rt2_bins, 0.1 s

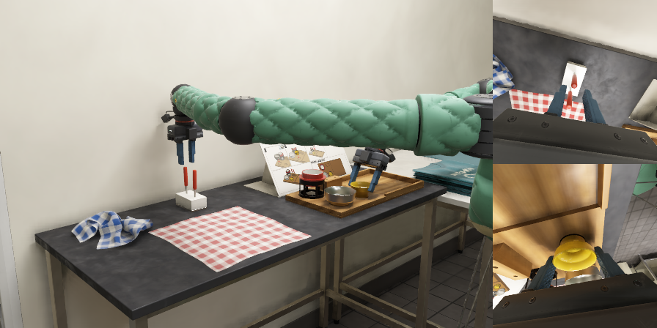R 616 -42 59, 0 48 -88, -100 0 0, 72. L 992 412 159, 0 0 -100, 0 -100 0, 32. Base. Camera -408 1362 583, 73 -63 -25, -66 -75 -1

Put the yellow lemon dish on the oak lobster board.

0 128 128 126 128 128 128 120 128 128 128 128 128 128 182 128 128 128
